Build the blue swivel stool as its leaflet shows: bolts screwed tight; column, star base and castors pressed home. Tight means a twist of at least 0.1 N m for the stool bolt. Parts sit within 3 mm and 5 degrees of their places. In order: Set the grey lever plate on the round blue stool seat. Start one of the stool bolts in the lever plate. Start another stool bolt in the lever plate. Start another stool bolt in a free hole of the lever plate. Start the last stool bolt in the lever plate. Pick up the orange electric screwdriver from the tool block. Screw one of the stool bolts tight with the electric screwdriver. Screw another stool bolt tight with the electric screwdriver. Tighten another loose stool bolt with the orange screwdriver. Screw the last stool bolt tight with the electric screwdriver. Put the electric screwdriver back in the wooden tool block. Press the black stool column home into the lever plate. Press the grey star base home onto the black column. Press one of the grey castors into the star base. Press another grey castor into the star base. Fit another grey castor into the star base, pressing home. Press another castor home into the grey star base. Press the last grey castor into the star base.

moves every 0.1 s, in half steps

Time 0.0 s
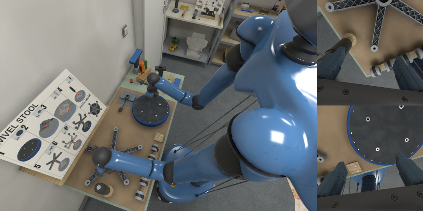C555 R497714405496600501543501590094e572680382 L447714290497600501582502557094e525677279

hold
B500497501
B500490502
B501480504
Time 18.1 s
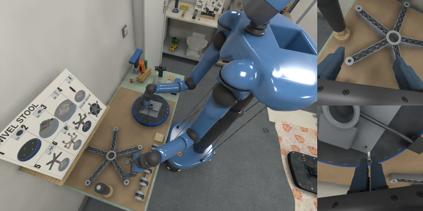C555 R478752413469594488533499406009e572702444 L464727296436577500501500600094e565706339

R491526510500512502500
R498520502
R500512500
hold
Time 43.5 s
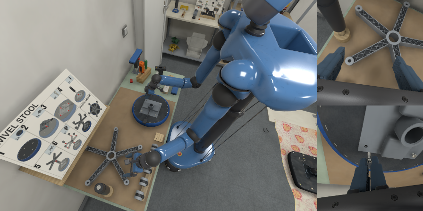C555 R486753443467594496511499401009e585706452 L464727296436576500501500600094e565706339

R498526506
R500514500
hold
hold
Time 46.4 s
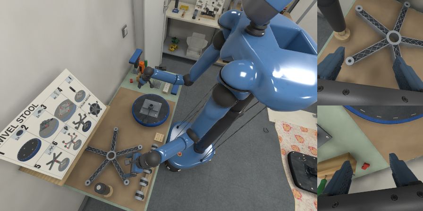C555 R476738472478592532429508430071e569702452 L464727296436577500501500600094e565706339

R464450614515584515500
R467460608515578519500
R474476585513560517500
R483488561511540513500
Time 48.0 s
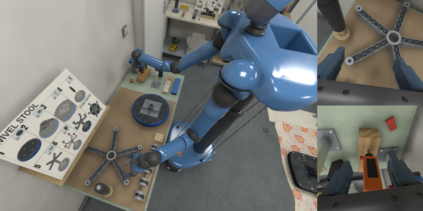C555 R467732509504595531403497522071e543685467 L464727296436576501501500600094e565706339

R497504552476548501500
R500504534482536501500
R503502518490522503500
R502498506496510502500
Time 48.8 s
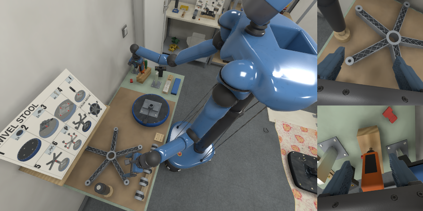C555 R467733515509598519411500545071e536676477 L464727296436577501501500600094e565706339

R509516512500498500500
R517532525
R520536533500498500500
R518532531
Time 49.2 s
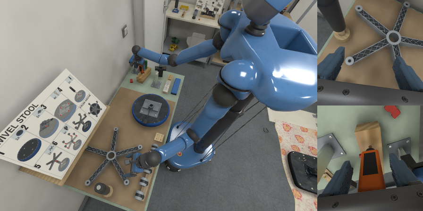C555 R469738520509598519410500544071e538677479 L464727296436576501501500600094e565706339

R515528527
R513522525
R507512514
hold
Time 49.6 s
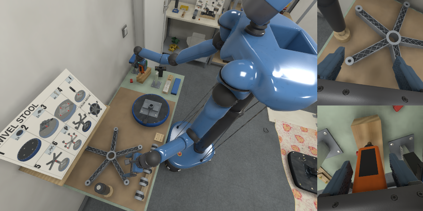C555 R472743525509598519410500544071e539677481 L464727296436576500501500600094e565706339

hold
R500498500500500500460
R500500500500500500460
R500500500500500500460
hold
R502498500500500500460
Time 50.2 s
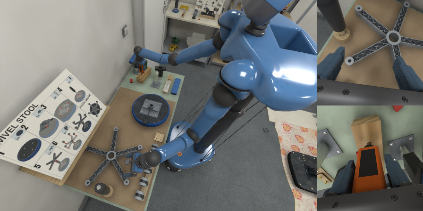C555 R472743525509598519410500544049e539677481 L464727296436577500501500600094e565706339

R502498500500500500460
R500500500500500500490
R500500500500500500490
R500500500500500500490
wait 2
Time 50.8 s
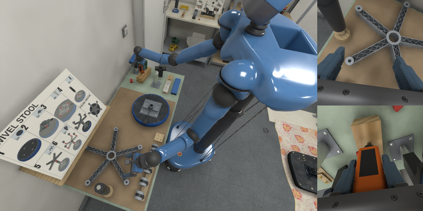C555 R472743525509598519410500544046e539677481 L464727296436576501501500600094e565706339

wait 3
R502494500 L500494500
R502482500e500482500 L500480500e500482500
R500464500e498460502 L500466500e500464500
R500454500e496452502 L502460498e500456500
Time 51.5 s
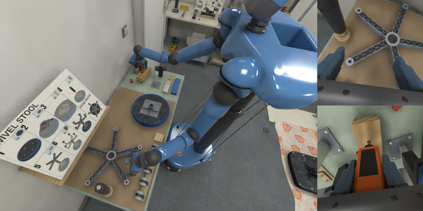C555 R472740525509598519410500544046e539673481 L464723296436577500501500600094e565702339

R502460500e500462500 L504466498e500464500
R502474500e500478500 L502480500e500478500
hold
L500500500
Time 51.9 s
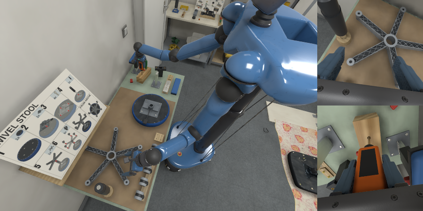C555 R472734525509598519410500544046e539668481 L464718296436577501501500600094e565697339

hold
hold
R500490498
R500468498
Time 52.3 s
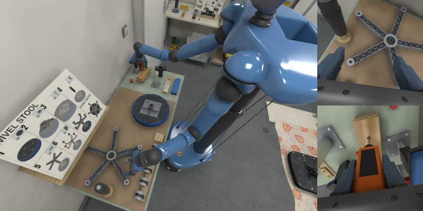C555 R472734525509598519410500544046e539668481 L464718296436577500501500600094e565697339

R502446496500494500500
R505440476500470500500
R509448447500446500500
R516462413500428498500
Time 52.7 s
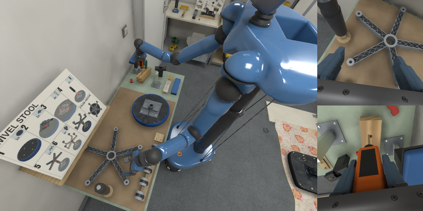C555 R473723519504598520403499523046e544674477 L464718296436577500501500600094e565697339

R520474389500418498500
R524484379500416498500
R524488377498420498500
R524490375498420500500
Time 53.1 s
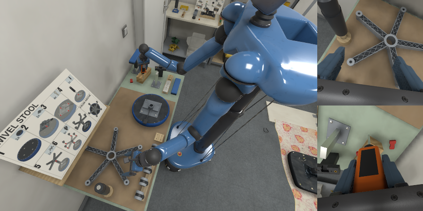C555 R478719494493598519407500463046e556686464 L464718296436577500501500600094e565697339

R524492375500420500500
R526492375500420500500
R526492375498418498500
R526496375498416498500
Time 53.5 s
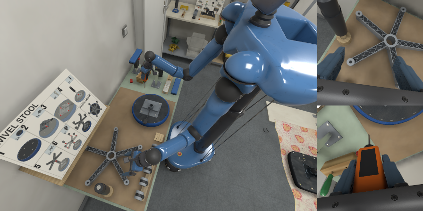C555 R483717467483598511445501416046e566692455 L464718296436577500501500600094e565697339

R524500379500416500500
R521510401500422500500
R514518429498434500500
R506522462498458502500
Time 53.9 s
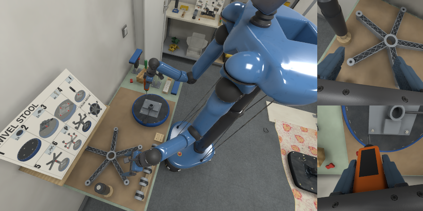C555 R488719446480598501500501400046e573694451 L464718296436577501501500600094e565697339

R503522486500482500500
R500512496
hold
R500498500
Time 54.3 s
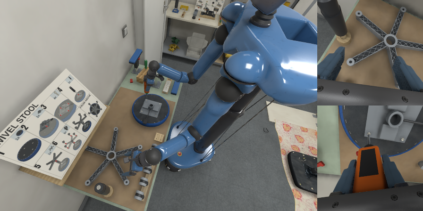C555 R488722444480598499508501400046e574694451 L464718296436577500501500600094e565697339

hold
R502498500500500502500
R500504500498500502500
R498512500
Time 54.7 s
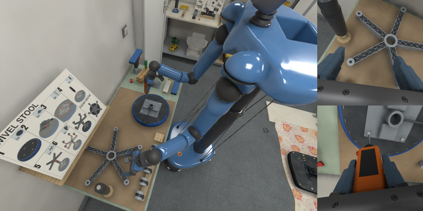C555 R488723444479598498508500400046e575695451 L464718296436577501501500600094e565697339

R498518500
R500518498
R502514498
R500518500
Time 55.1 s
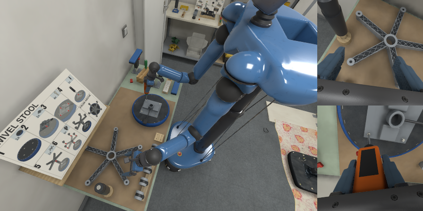C555 R488725444479598499508501400046e575695451 L465718296435576501501500600094e565697339

R500520500
hold
hold
hold
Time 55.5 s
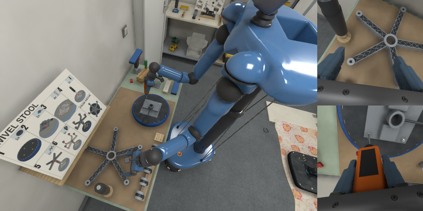C555 R488725444479598499508501400046e575695451 L465718296435576501501500600094e565697339

hold
hold
hold
R500520500
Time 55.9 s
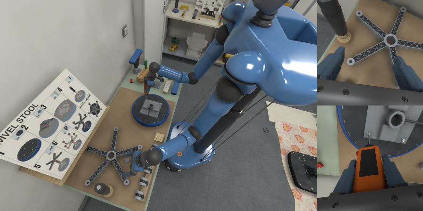C555 R488726444479598499508501400046e575695451 L465718296435576501501500600094e565697339

hold
hold
hold
hold
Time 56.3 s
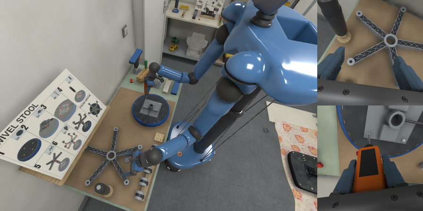C555 R488726444479598499508501400046e575695451 L465718296435576501501500600094e565697339

hold
R500518500
hold
hold
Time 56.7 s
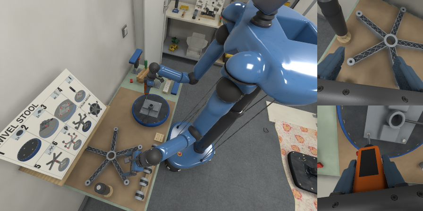C555 R488726444479598499508501400046e575695451 L465718296435576501501500600094e565697339

hold
R500518500
hold
hold
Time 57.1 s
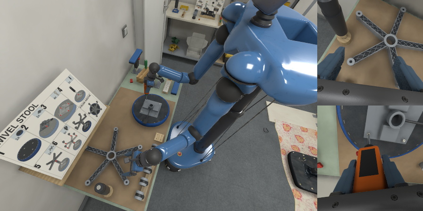C555 R488726444479598499508501400046e575695451 L465718296435576501501500600094e565697339

hold
hold
hold
R500514500
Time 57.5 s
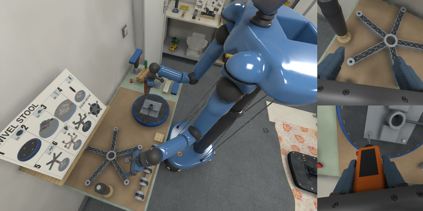C555 R488727444479598499508501400046e576695451 L465718296435576501501500600094e565697339

hold
R500516500
hold
hold
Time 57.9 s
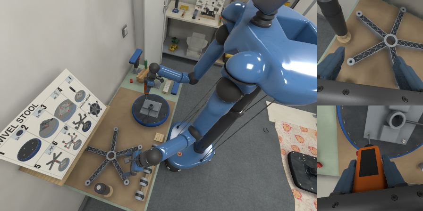C555 R488727443479598499509501400046e576695451 L465718296435576501501500600094e565697339

hold
hold
R500516502498504500500
hold
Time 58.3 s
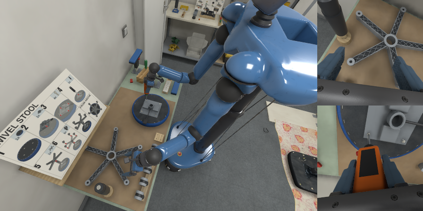C555 R488727443479598499510501400046e576695451 L465718296435576501501500600094e565697339

R500510502498500500500
R500502502498496500500
R500494500500494500500
R500488500
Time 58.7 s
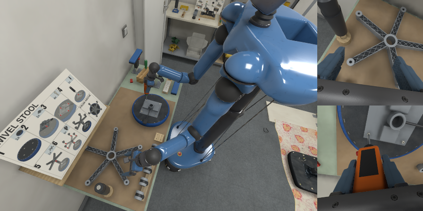C555 R488726444479598498513500401046e576695451 L464718296436577500501500600094e565697339

R500476498
R502466494500498500500
R495468472500494500500
R483476445500490500500
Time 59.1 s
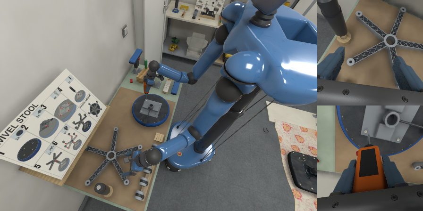C555 R487721441479598497515500401046e573694450 L464718296436576500501500600094e565697339

R476486425500488500500
R474492415500486500500
R476496413500486500500
R476498417498486500500
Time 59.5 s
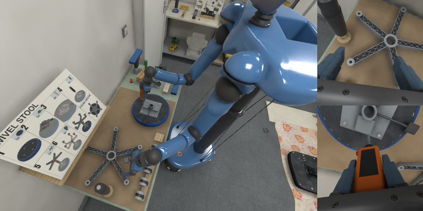C555 R481719421480598495526501403046e566691444 L464718296436577500501500600094e565697339

R483506437498490502500
R490514464500494502500
R497512486500496500500
R500504496
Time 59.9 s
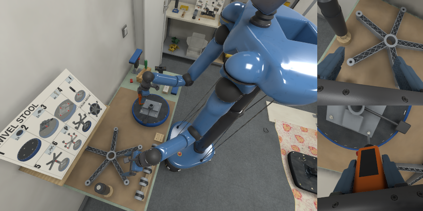C555 R479722414480598494530501405046e563690441 L464718296436577500501500600094e565697339

hold
hold
R502498500
R502506500
R502514500
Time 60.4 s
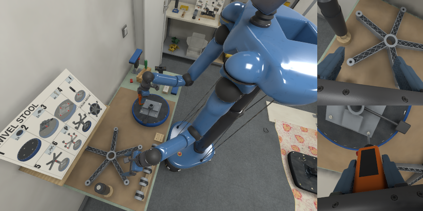C555 R479723414480598494530500405046e563690441 L464718296436577501501500600094e565697339

R502518500
R500516500
R500514500
R502518500
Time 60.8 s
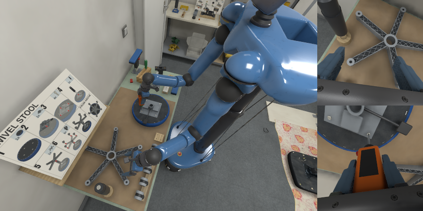C555 R479725414480598494530501405046e564690441 L464718296436576500501500600094e565697339

R500520502
R500520502
hold
R500522502
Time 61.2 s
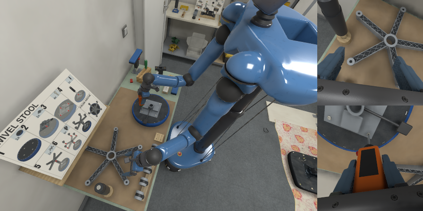C555 R479725414479598494530501405046e564690441 L465718296435576501501500600094e565697339

hold
hold
hold
hold
